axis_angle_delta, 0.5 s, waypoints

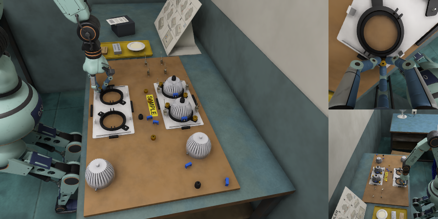R 305 -19 39, 0 0 -100, -99 -16 0, 13, tips 0 -14 147, 12 7 146, -13 7 146. Base. Camera 377 -807 637, 19 70 -69, 98 -22 4

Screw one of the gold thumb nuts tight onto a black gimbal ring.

position: 0.0 0.0 0.0; gripper: 2.2; thumb: 0.0 -0.5 0.0; index: 0.3 0.2 0.0; middle: -0.3 0.2 0.0
base: 0.0 0.0 0.0
